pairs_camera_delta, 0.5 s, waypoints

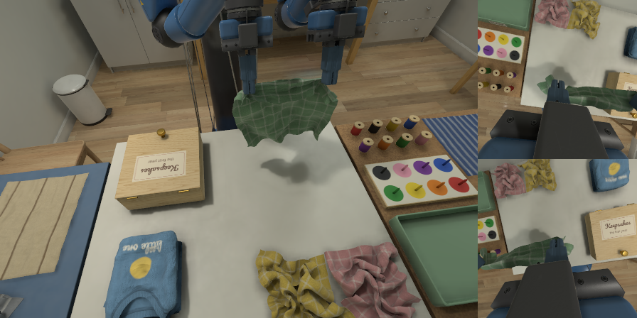R 21 -153 468, 8 86 50, -99 12 -4, 2. L 195 -174 474, 8 86 50, -99 12 -4, 1. Base. Camera 609, -4 -58 -81

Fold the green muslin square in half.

R: position x=-16 y=+87 z=-60 rotation rx=-0.9 ry=+0.1 rz=+0.1 grip=-2 | L: position x=-16 y=+86 z=-59 rotation rx=-0.8 ry=+0.2 rz=-0.1 grip=-1 | base forward=+0 left=+0 turn_left=+0.0
